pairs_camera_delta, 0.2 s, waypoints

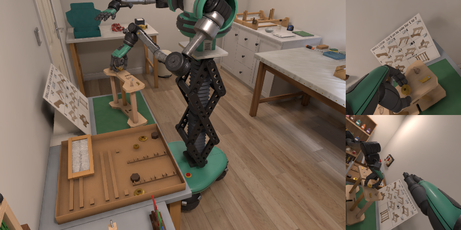R -374 -510 1427, -9 99 8, -15 7 -99, 29, tips 56 104 74, 27 143 97, 5 153 102, -18 145 98, -39 121 88. L -287 -255 1322, 2 83 55, 85 -30 43, 31, tips 15 -24 124, 24 -69 125, 7 -70 125, -10 -41 66, -21 -39 60. Base. Camera 750, 0 -84 -54

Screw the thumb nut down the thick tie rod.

R: position x=+0 y=+0 z=+0 thumb thumb_x=+0 thumb_y=+0 thumb_z=+0 index index_x=+0 index_y=+0 index_z=+0 ring ring_x=+0 ring_y=+0 ring_z=+0 little little_x=-1 little_y=+2 little_z=-3 | L: position x=+1 y=+1 z=-1 rotation rx=-0.5 ry=+2.1 rz=+1.3 grip=-9 thumb thumb_x=+0 thumb_y=-5 thumb_z=+0 index index_x=+0 index_y=+4 index_z=+0 middle middle_x=+0 middle_y=+5 middle_z=+0 little little_x=+0 little_y=+0 little_z=+0 | base forward=+0 left=+0 turn_left=+0.0
